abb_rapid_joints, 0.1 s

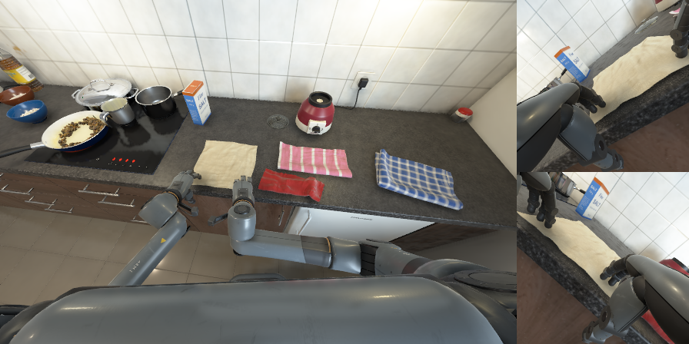R joints 19 21 -75 104 -31 -81 86, 437 54 902, 28 1 -96, 96 0 28, 83, tips 16 -3 124, 28 96 124, 6 97 124, -17 96 121. L joints -20 37 -25 120 -11 -39 45, 473 239 901, 29 -2 -96, -95 6 -29, 83, tips 17 2 123, 28 -97 125, 6 -99 125, -17 -96 121. Torso joints 767. Base. Head -2 55. Camera 122 -2 1511, 57 -2 -82, -3 -100 0
T_ROB_R: MoveAbsJ [18.6,20.6,-75.3,104.5,-30.6,-80.8,85.7], vmax, fine, tool0;
T_ROB_R: g_MoveTo 82.6;
T_ROB_R: Set_thumb [16.4,-2.8,123.6];
T_ROB_R: Set_index [28.1,96.0,124.5];
T_ROB_R: Set_middle [5.6,96.6,124.5];
T_ROB_R: Set_ring [-17.0,96.2,120.9];
T_ROB_L: MoveAbsJ [-20.0,37.2,-24.6,120.2,-11.3,-39.2,44.8], vmax, fine, tool0;
T_ROB_L: g_MoveTo 83.2;
T_ROB_L: Set_thumb [16.9,2.1,123.3];
T_ROB_L: Set_index [28.1,-96.7,124.8];
T_ROB_L: Set_middle [5.6,-98.5,124.7];
T_ROB_L: Set_ring [-17.0,-96.4,121.2];
Set_torso [766.9];
Set_base [0.0,0.0,0.0];
Set_head [-1.9,55.1];

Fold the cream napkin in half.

T_ROB_R: MoveAbsJ [17.2,21.1,-79.5,101.2,-42.0,-79.5,93.0], vmax, fine, tool0;
T_ROB_R: g_MoveTo 77.1;
T_ROB_R: Set_thumb [16.4,-0.8,123.6];
T_ROB_R: Set_index [28.1,93.0,124.5];
T_ROB_R: Set_middle [5.6,94.9,124.6];
T_ROB_R: Set_ring [-17.0,94.2,120.9];
T_ROB_L: MoveAbsJ [-27.8,28.1,-20.7,116.3,-25.0,-24.0,46.7], vmax, fine, tool0;
T_ROB_L: g_MoveTo 74.3;
T_ROB_L: Set_thumb [16.9,-6.9,124.3];
T_ROB_L: Set_index [28.1,-92.7,125.8];
T_ROB_L: Set_middle [5.6,-96.5,124.7];
T_ROB_L: Set_ring [-17.0,-92.6,121.2];
